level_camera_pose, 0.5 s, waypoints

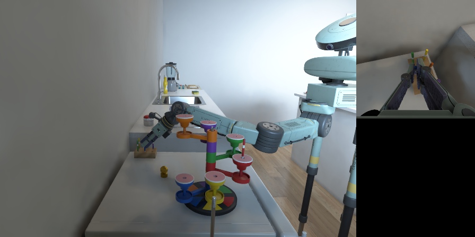R -154 372 978, -68 71 18, 25 0 97, 4. Base. Camera 1292, 0 25 97, 100 0 0
R462593494432571518525500597004 B500500500

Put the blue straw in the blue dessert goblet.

R462581493432571518525500597000
